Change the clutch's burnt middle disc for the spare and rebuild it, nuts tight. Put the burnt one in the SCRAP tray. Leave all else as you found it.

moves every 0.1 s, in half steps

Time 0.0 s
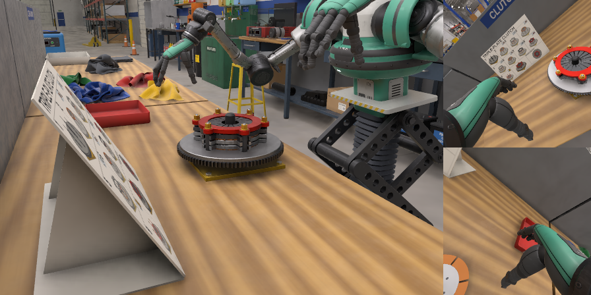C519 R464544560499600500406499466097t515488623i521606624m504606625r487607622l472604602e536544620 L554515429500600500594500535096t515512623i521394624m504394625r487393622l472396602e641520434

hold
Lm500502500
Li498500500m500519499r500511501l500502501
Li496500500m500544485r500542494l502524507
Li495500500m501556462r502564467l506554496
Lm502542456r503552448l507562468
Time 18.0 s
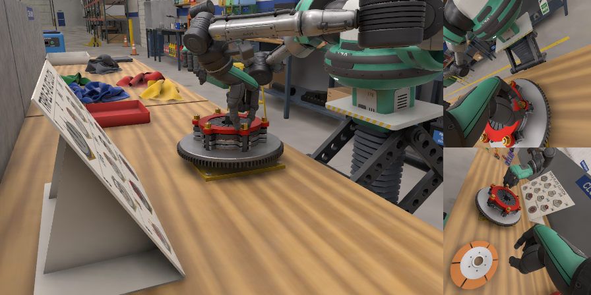C519 R487540541500600500488500401010t515529625i515564626m506544575r490540566l478539559e536542609 L514551458499600501421500438009t515470625i515436626m507456574r490460566l478461559e568497412

L502500499496610500500e451476561
L504498498496610500500e463454557
L503498496496602500500e475452546
L501498497496564500500
L501500497497524499500
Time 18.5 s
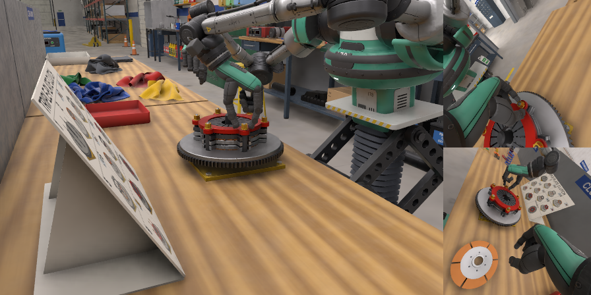C519 R487540541500600500488500401010t515529625i515564626m506544575r490540566l478539559e536542609 L515551458500600501402500520009t515470625i515436626m507456574r490460566l478461559e559489424

hold
hold
L499498498498498501500t500497500i500504500
L500496500t500495500i501507500
L500496500500496500500t500495500
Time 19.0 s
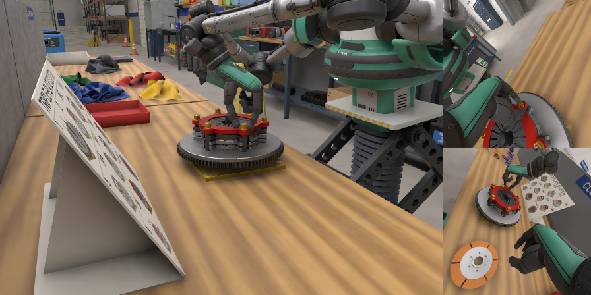C519 R487540541500600500488500401010t515529625i515564626m506544575r490540566l478539559e536542609 L515551458500600500402500521006t515468625i515439626m507456574r490460566l478461559e559489424

L500498500500494500500t500495500i500502499
L499498498500486500500t500495500
L497498499500472500500t500499500i501506499e503498496
L499500498500438500500t501494498i502512498m500500499r500500499l501500499
L500500500500408500500t502490496i503517495m500500497r500500497l501500497e524508464
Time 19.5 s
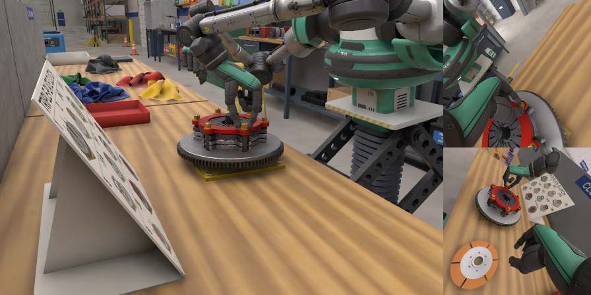C519 R487540541500600500488500401010t515529625i515564626m506544575r490540566l478539559e536542609 L515550457500600500400500496001t515464625i516440627m507456574r490460566l478461559e560489422

L498500501501394502500t502487495i503519493
L497500499501390502500t502486495m500500497r500500497e548502442
L497500499503390501500m500500497r500500497l501499498
L497498499502390499500m500500497l501499498e570496436
L497498499502392499500m500500497r500500497l500499498
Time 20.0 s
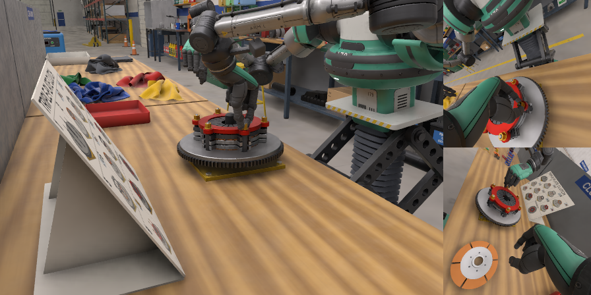C519 R487539541500600500488500401010t515529625i515564626m506544575r490540566l478539559e536542609 L515551457500600499448500415000t516464624i516441626m507456569r490460561l479460555e574490407

L498498501501394502500e584484445
L498498501501396502500m500500497r500499497l500500498
Re500498500 L500498500501398502500e578474464
L498498501503404501500i502516494m500500497r500499498l500499498
L498498501503412501500e555458488
